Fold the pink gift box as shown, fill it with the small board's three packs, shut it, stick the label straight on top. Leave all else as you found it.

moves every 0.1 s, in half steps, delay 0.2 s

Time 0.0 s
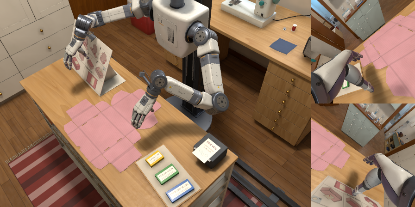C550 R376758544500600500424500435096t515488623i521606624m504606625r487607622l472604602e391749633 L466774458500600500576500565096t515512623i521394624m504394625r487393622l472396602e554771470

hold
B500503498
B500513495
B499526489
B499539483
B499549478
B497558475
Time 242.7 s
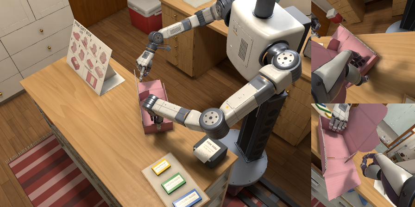C550 R464793547486597480444475421000t533578595i529610621m505541564r490538559l478537555e555746615 L485798463498595470489469405043t515480624i521419626m504426626r487425622l473424609e540723407

R493542487 L503466516515474501500i500496500l500494500e515492473
R497518494 L501486518519470502500e517502474
L502494520521466504500
R500500500 L504498522521466504500
L504498522519466504500
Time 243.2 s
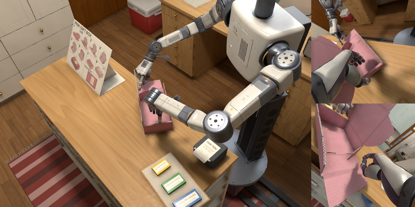C550 R462805543486597481444476421000t533578595i529610621m505541564r490538559l478537555e553752608 L485786467501598480507480402055t515488624i521418626m504418626r487418622l473415609e543718400

L502498522519466504500
L501510524519470504500
L498530531515476503500
L495550536511484502500
L491564538
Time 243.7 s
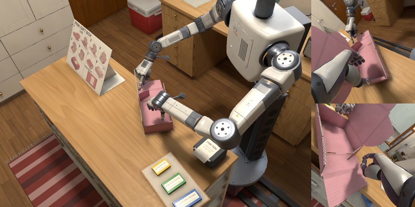C550 R462804543486597481444476421000t533578595i529610621m505541564r490538559l478537555e553752608 L486787473501600497535497406055t515488624i521418626m504418626r487418622l473415609e549723395

L490566532
L494554522
L496540511
L499534504e499510515
L501534504
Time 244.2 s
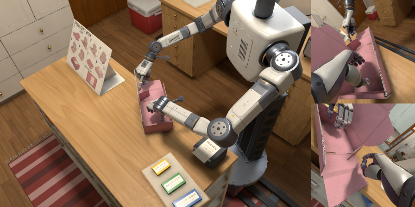C550 R462805543486597481443476421000t533578595i529610621m505541564r490538559l478537555e553752608 L484801481500600500540500408055t515488624i521418626m504418626r487418622l473415609e548732402

L500534500
L500536500
L498534500
L500528500
hold
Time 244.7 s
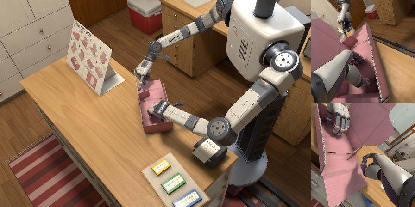C550 R462804543486597481444476421000t533578595i529610621m505541564r490538559l478537555e553752608 L484809481500600500539500408055t515488624i521418626m504418626r487418622l473415609e548735406

hold
Li500498500
Lt501499501m499498500
hold
Li499497500
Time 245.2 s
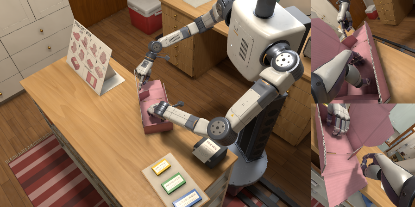C550 R462804543486597481444476421000t533578595i529610621m505541564r490538559l478537555e553752608 L484809482499600501539501408055t515489624i521419625m504419625r487418622l473415609e549736407

R496502501 Lt501499500
R494502501 Li499496500
hold
Li500496500m501499501
Lt502499500
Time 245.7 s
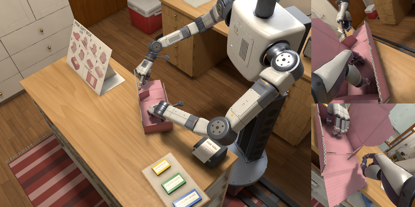C550 R462804544486597481444476421000t533578595i529610621m505541564r490538559l478537555e553752608 L484809482500600500539500408056t514489624i521419625m503418625r487418622l473415609e548736407

hold
R502502498
R525502491500502500500
R547502481 Lt501498501i500499500
R559504466496506501500 Lm500498501
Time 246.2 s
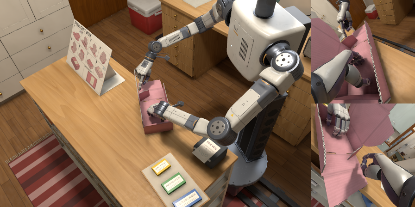C550 R462804543486597481443476421000t533578595i529610621m505541564r490538559l478537555e553752608 L483809482499600500539501408057t515490624i521416625m504418625r487418622l473415609e548736407

R554504453494508503500e553524488 Lt501497501i500500501
R539506440493510505500 Li500502500
R521506431493512505500 Lt500496500m499500500
R500508427493512505500 Lt500491499i500505500m500502500
R482508430493514505500 Lt501485498i500507499m500504499
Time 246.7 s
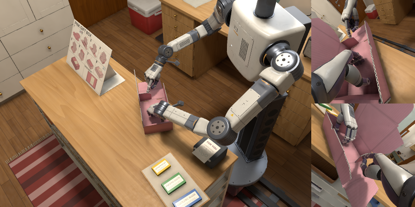C550 R475805533482596478439471426000t533578595i529610622m505541564r490538559l478537555e564756607 L483809482499600500539500408057t515489625i521416625m504418625r487418622l473415609e548736407

R471506443493512507500 Li500507500
R472502461495508505500 Lt501489499i500506500m500502500
R490484490 Lt500495500i500502501m500499501
R514464511502498498500i500502499 Lt500500501i500501500
R536448530504494497500i500502499 Lt500501500i500499500m500498500
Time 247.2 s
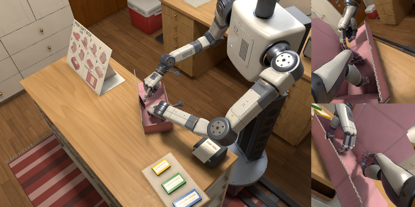C550 R471806519475594475434465433000t533578595i529609622m505541564r490538559l478537555e566766592 L484809482500600500539501408046t515482624i521420625m504421625r487418622l473415609e548736407

R550448537504492497500i500502499e530472551 Lt500502500
R560464549503492495500e542460561 Lt500503500i500498500
R569480560505492495500i500499500
R572492566507490495500 Lt500504500
R574494567507490493500 Lt500504501
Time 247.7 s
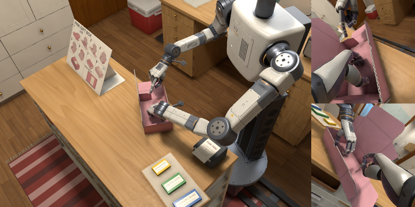C550 R483795528478595476437468429000t533578595i529611621m505541564r490538559l478537555e572761602 L484809482500600501539501408048t515483624i521421625m504419625r487418622l473415609e548736407

R572494568505490493500e548420570
R569500564505490495500 L503518495m500498501
R555520555505492495500 Li500497500
R536540540
R517550527502498498500 Lm500499500
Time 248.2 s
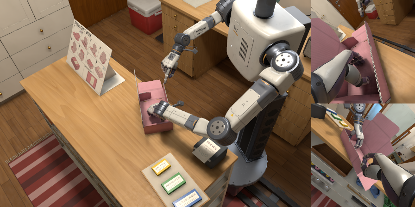C550 R502793544484597480442474423000t533578595i529609621m505541564r490538559l478537555e585742620 L484809482500600500539500408048t515484624i521421625m504419625r487418622l473415609e548736407

R507548517
R500532508 Lt500504500
hold
R498502498
hold
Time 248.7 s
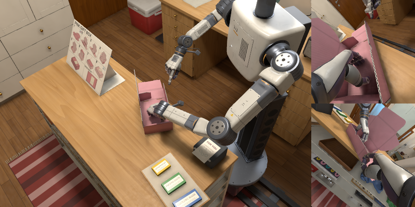C550 R505803550485597480443476422000t533578595i529609621m505541564r490538559l478537555e588736623 L483809482500600500539500408050t515484624i521419625m504419625r487418622l473415609e548736407

hold
hold
R472500493
R447502488
R430502483
R430502477
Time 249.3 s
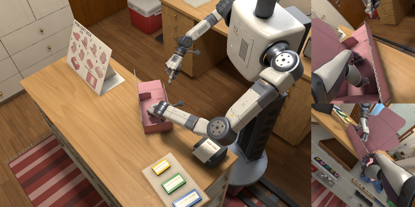C550 R504803549486597480443476422000t533578595i529609621m505541564r490538559l478537555e587737623 L484810482499600500539501408050t515484623i521419625m504419625r487418622l473415609e548736407

R438498463502496500500
R448498451504494497500i499500500e445542466
R462496438507486497500i499500500e440540465
R479494433509480494500e439532467
R501492433511476494500
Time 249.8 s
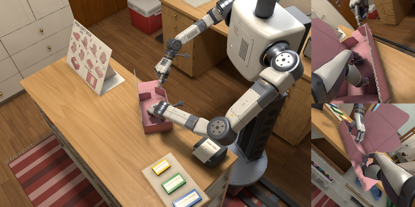C550 R489803542487597481444477420000t533578595i529608622m505541564r490538559l478537555e572746618 L484810482499600500539501408050t515484623i521419625m504419625r487418622l473415609e548736407

R521492439511476494500i501502500
R534494453511478494500
R533492471507482495500i501503499
R520474488i502504499
R501452504498500500500
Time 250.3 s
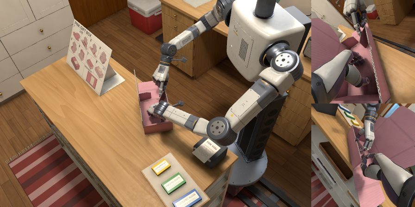C550 R490801527494599488460487409000t533579594i528608622m505541564r490538559l478537555e560751611 L484810482500600500539501408050t515484623i521419625m504419625r487418622l473415609e548736407

R487456529489508506500
R486478556480512510500i500499500e546464540
R484500578474514511500i499498500e567460542
R484512589470516514500e577470530
R488524588470516516500e587494506
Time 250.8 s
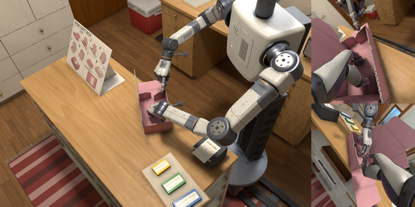C550 R492793531492598483460481410000t533578594i530612621m505541564r490538559l478537555e562746617 L484810482500600501539501408050t515484623i521419625m504419625r487418622l473415609e548736407

R497536582470516516500
R523556565471516518500
R548576548471514518500
R562590535473512519500
R558592528475510519500
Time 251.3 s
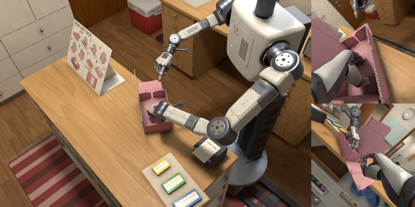C550 R491799550476589461453454425000t533578594i529610621m505541564r490538559l478537555e585748615 L484810482500600501539501408050t515484623i521419625m504419625r487418622l473415609e548736407

R537596513482508514500
R513594502
R495580495
R493562493e468520484
R495536495
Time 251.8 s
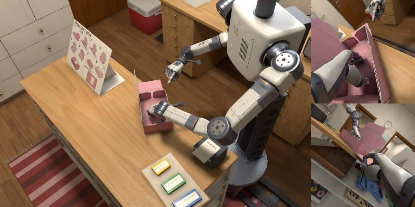C550 R502821555461576448455435439000t533578594i529610621m505541564r490538559l478537555e599762591 L484810482499600500540501408050t515484623i521419625m504419625r487418622l473415609e548736407

hold
hold
R500502500
hold
R491502494
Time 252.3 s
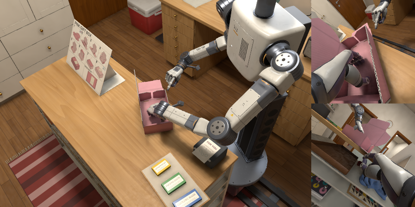C550 R501829555462577448455436438000t533578594i529610621m505541564r490538559l478537555e595765589 L484810482499600500539501408050t515484623i521419625m504419625r487418622l473415609e548736407

R479500486
R469500477
R466500474
R469494477
R477484484
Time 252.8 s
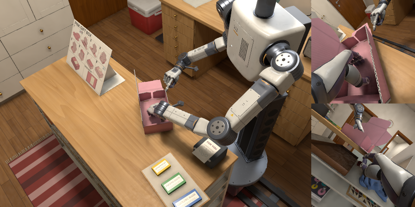C550 R497829552462577448455436438000t533578594i529610621m505541564r490538559l478537555e593766588 L484810482499600500539501408050t515484623i521419625m504419625r487418622l473415609e548736407

R484470491
R493454493
R498444488e519484525
R499442482e521482524
R500446469498500500500e520486519
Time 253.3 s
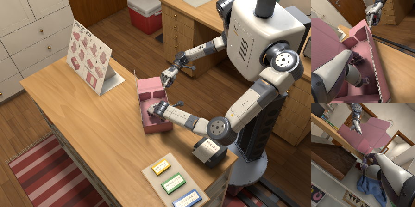C550 R493822548462577449455436438000t533578594i529608622m505541564r490538559l478537555e591766589 L483810482499600500539501408050t515484623i521419625m504419625r487418622l473415609e548736407

R503454461
R504464456i500504499
R506476456
R502492479i501506498
R495512517
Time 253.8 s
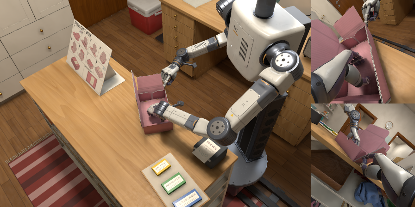C550 R494811540462577448455436438000t533578594i528607622m505541564r490538559l478537555e596763593 L483810482499600500540501408050t515484623i520419625m504419625r487418622l473415609e548736407

R498528551i501506498
R507536568i501504498
R518522572502498498500i501503499
R522494573504494497500i500499500e510472539
R506466576507488497500i500497501e490460565
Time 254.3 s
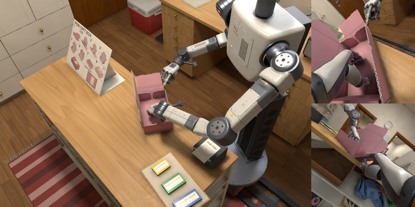C550 R496815548462576448455435439000t533578594i529613620m505541564r490538559l478537555e596763593 L483810482499600500540501408050t515484623i520419625m504419625r487418622l473415609e548736407

R476450576513480493500
R450444571515476491500i500498501
R444444568515474491500
R452452558513478491500
R460462548511482494500
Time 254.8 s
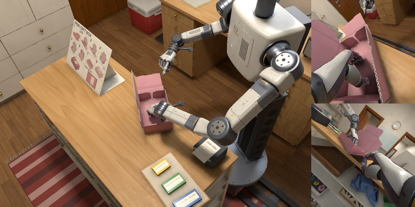C550 R493805567473582450462443427000t533578594i529610621m505541564r490538559l478537555e590754608 L483810482499600500540501408050t515484623i520419625m504419625r487418622l473415609e548736407

R473476532507488495500
R486488513504494497500
hold
hold
hold
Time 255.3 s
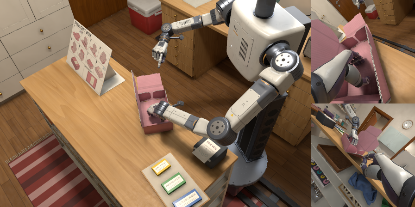C550 R486798576482586453468450420000t533578594i529610622m505541564r490538559l478537555e577747617 L483810482499600500540501408050t515484623i520419625m504419625r487418622l473415609e548736407

hold
hold
hold
R498502498
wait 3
Rt500498502i499500500m500499501
Rt499484517i497499501m500497512r500498504l501499501
Rt494458530i495498502m500510541r500499529l502496514
Rt489433527i494497502m499542556r498526557l500506539
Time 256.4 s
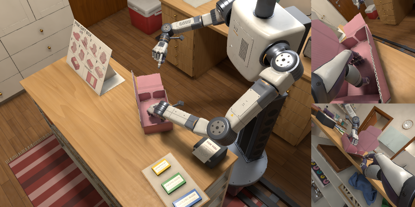C550 R486798575482586453468450420000t533577596i528610622m505540565r490537559l478537555e577747617 L483810482499600500540501408050t515484623i520419625m504419625r487418622l473415609e548736407

Rt486429512i495496502m499565544r497561555l495540551
Rt487451499m499553518r498569529l494571529
Rt492475495l495556506
Rm500510499l497524495
Rt499497499m500504500l499508496
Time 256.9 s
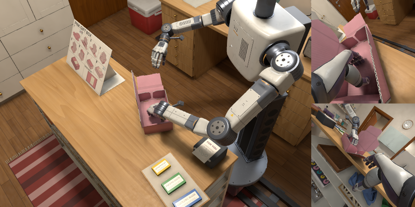C550 R486798575482586453468450420094t517493625i521605624m504600626r488598623l474589608e577747617 L483810482499600500540501408050t515484623i520419625m504419625r487418622l473415609e548736407

hold
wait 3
R498502498500498500500t500502501i500499501m500499500r500499500l500499501
R491508494500490500500t500510502i500488501m500488500r500489500l500490505
R484516489500478500500t500515502i500487501r500489500e449500500
R477524484500468500500i500491500m500489500r500489500
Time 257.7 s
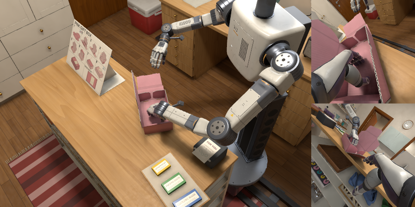C550 R487798575482586453469450419096t515489623i521603625m504605625r488605622l472602604e577747617 L483810482499600500540501408050t515484623i520419625m504419625r487418622l473415609e548736407

R474528483502464500500t500502500r500496500
R472528481502460500500t500501500m500496500r500496500
R472528479500460500500t500502500i500499500m500499500
R471528477500462498500t501515500i500493500m500497500
R474532472502466498500t500501500i500499500m500499500
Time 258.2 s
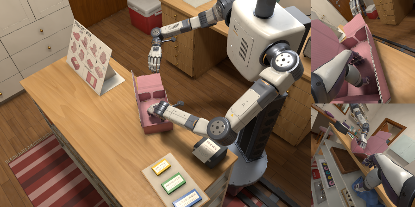C550 R482804571496586450494450414074t515502625i521591626m504591625r488592622l472593608e559748614 L483810482499600500540501408050t515484623i520419625m504419625r487418622l473415609e548736407

R477534468502478500500t500512500i500493500m500495500
R481534465t500494499i500504500m500501500
R489522476t500494499
hold
hold
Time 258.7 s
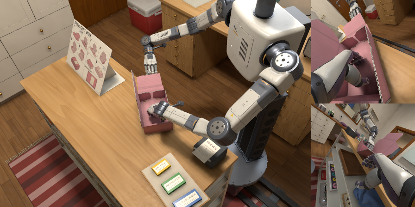C550 R477812564506586450511450414064t515509625i521587626m504589626r488591622l472593608e541752603 L483810482499600500539501408050t515484623i521419625m504419625r487418622l473415609e548736407

R498502500
hold
R495490495
R489466486
R484444479
R483434475
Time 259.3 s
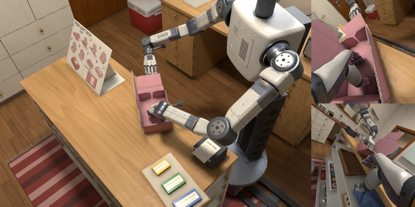C550 R476811563506587450511450414072t515504624i521590626m504590625r488591622l472593608e541752603 L483810482499600500540501408050t515484623i521419625m504419625r487418622l473415609e548736407

R486436470e506486519
R494440460e510488519
R501446453e511492514
R506452446e512496508
R507456442
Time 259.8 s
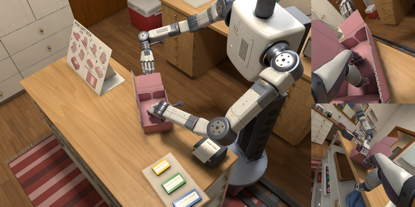C550 R474798557506587451511450414072t515504624i521590626m504590625r488591622l472593608e542749607 L483810482499600500540501408050t515484623i520419625m504419625r487418622l473415609e548736407

R508462437
R508468435
R507476431
R508486427
R508496427
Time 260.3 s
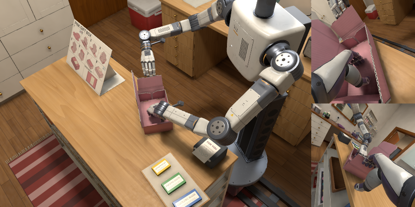C550 R476786542506587451511450414072t515504624i521590626m504590626r488591622l472593608e544749608 L483810482499600500540501408050t515484623i520419625m504419625r487418622l473415609e548736407

R507508429
R504522434
R502536438t500504500i500497500m500496500r500496500l500496501
R499550443500502500500i500500499m500499500
R496556456t501514500i500495500m500497500r500495500l500495501
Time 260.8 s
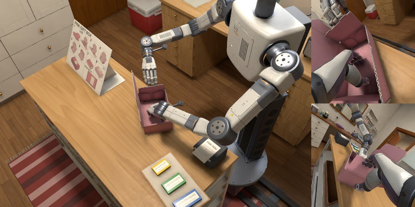C550 R478785525506587450511450414071t515504624i521589626m504590625r488591622l472593608e542754602 L483810482499600500540501408050t515484623i520419625m504419625r487418622l473415609e548736407

R494558467t501526497i499487500m500493499r500495500l500496500
R494546479508500500500t501525496i500486499m500491499r500495500l500495500
R491522487525500503500t502525494i500484498m500489499r500494500l500494500
R493506487538498505500t501515497i500491499m500494500
R493500485540498505500t500511499i500493500m500494500r500493500l500493500 L503518495500500498500
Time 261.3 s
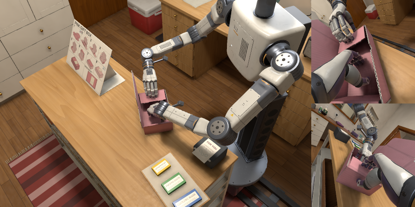C550 R478797515505587452510451413044t516522623i521580625m504582625r488583622l472585609e541759593 L483810482499600500540500408051t515486624i520420625m504419625r487418622l473415609e548736407

R493496487540498505500t499503500i500499500m500499500
R492496489542498504500i500501500
R492500491542498506500t498506499i500499500m500498500r500494500l500494500
R494508491538498505500t498504500m500497501
R496516491527496505500
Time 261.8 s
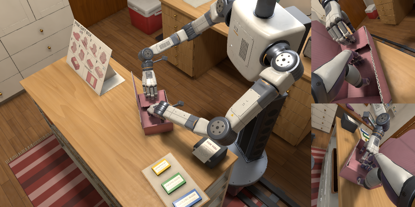C550 R477797514502599483513483402035t517525623i521573625m504575624r488575622l472576609e533753595 L483810482499600500540500408053t514487624i520420625m504419625r487418622l473415609e548736407

R495522495516496501500t498504499
R496528501506496501500t499505499m500501501
R497530505502496500500t500508498i500498500m500499500r500498500l501499500
R497530507502496500500t501509499i500497500
R497526507502496500500t501509498m500496499l500499500
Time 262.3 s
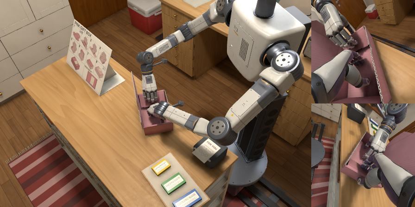C550 R476800514499600503516503401033t515524624i521571625m505573625r488570622l472571609e528752591 L483810482499600500540500408053t514487624i520420625m504419625r487418622l473415609e548736407

R497524507500496500500t501509498i500496499m500496499r500498499l500499500
R497522507498496498500t501509498i500495499m500496499r500498499l500498500
R498518509t501509498m500497500
R498512509t500509498i500495500m500497500
R498510509504500499500t500510498i499494499l500499500
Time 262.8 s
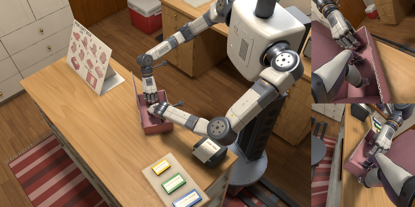C550 R476806515499600503520503402023t516530623i521568624m505569624r488567621l472569609e528753590 L483810482499600500540500408053t514487624i520420625m504419625r487418622l473415609e548736407

R498510509t501511497i499492498m500496499l500499500
Rt501512497i500491498m500495499r500498500
Rt501513496l500499500
Ri500490498m500494499
Rt501514496r500497499
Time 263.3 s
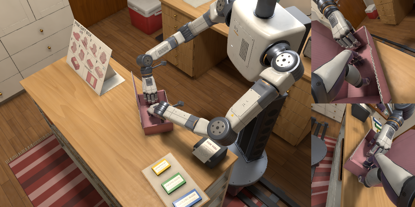C550 R476806516499600503520503402022t516532623i521569625m504569625r488567621l472567609e528753590 L484810482499600500540500408053t514487624i520420625m504419625r487418622l473415609e548736407

Rt501515495i499489498
Rt502517494m500494498
hold
Rt502518493i500488497
R497506507
R497504507t502520492i500487496m500493498
hold
Rt502522492i499486496r500497499
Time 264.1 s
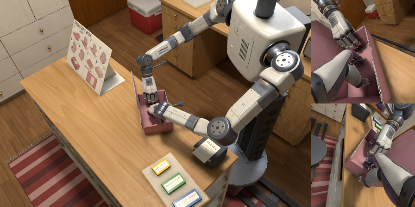C550 R476806516499600503521503402020t516533623i521568625m504568624r488566621l472567609e528753591 L484810482499600500540500408053t514487624i520420625m504419625r487418622l473415609e548736407

Rt502523491i499485496m500492497
Rt503526490i500483495m500490497l500497500
R497504505
Rt503527488i500481494m501489496
R497504505
